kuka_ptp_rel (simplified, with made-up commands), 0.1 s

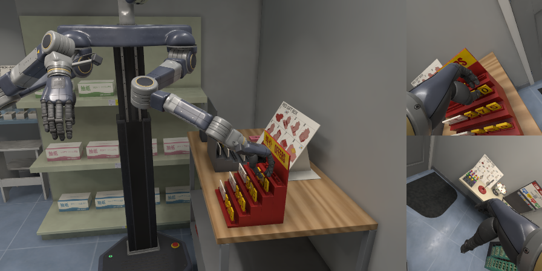R joints 44 80 -60 102 56 -96 44, 532 -193 414, 0 0 -100, 100 0 0, 96, tips 15 -12 123, 21 106 124, 4 106 125, -13 107 122, -28 104 102. L joints -34 75 105 75 -132 -43 76, 518 408 190, 0 25 -97, -1 -97 -25, 10, tips 15 -35 124, 24 -61 125, 6 -60 125, -10 -40 60, -22 -41 54. Torso joints 707. Base. Camera 1415 -47 700, -91 24 -35, 25 97 1

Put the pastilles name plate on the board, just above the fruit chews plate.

R: PTP_REL {A1 0.05, A2 -0.18, A3 -0.16, A4 0.08, A5 -0.15, A6 0.12, A7 0.02}
L: PTP_REL {A1 -0.28, A2 0.64, A3 -0.66, A4 0.02, A5 -1.10, A6 -5.08, A7 3.58}
L: GRIP(11.7)
L: SET_little({little_x 0.0, little_y -1.0, little_z 2.5})
SET_torso({t1 1.3})
